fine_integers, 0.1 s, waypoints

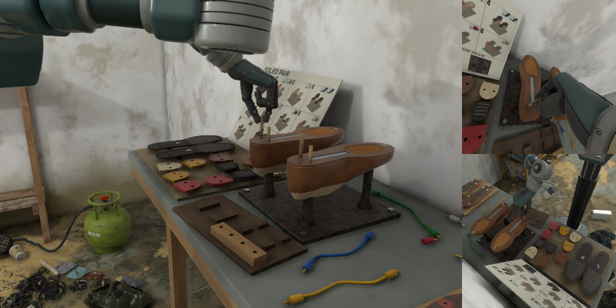R 533 -131 1021, 10 -2 -99, 90 -43 10, 0, tips 15 39 124, 16 57 126, 7 44 69, -10 41 62, -21 39 56. Base. Camera 51 -860 1226, 46 83 -32, 87 -49 0
53303,-13060,102085,25913,16425,1095,0,1496,3877,12444,1612,5714,12613,655,4390,6939,-1034,4081,6199,-2138,3929,5643,0,0,0

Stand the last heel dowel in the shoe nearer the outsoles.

53244,-13095,101528,25925,16424,1081,0,1558,4356,12356,1678,5212,12472,649,4385,7012,-1003,4103,6214,-2061,3925,5789,-21,-103,-7
